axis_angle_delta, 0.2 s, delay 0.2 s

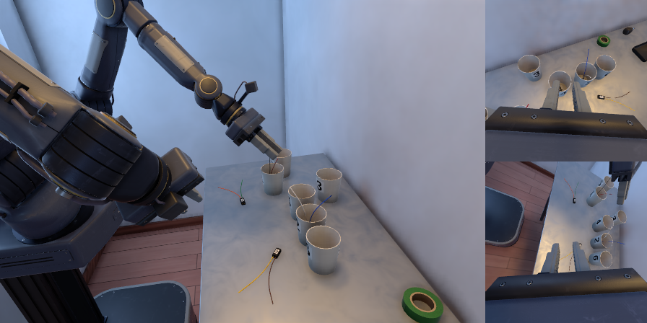R 403 -312 235, 23 63 -74, 86 21 46, 22. L 596 -85 196, 65 -38 -65, -50 -87 1, 22. Camera 483 -724 511, 4 89 -46, 99 -10 -9

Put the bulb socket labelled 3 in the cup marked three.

right position: 2.8 0.1 -4.6; rotation: -0.39 -0.24 0.89 26.5
left position: -4.2 8.5 2.2; rotation: -0.44 -0.55 -0.71 3.8
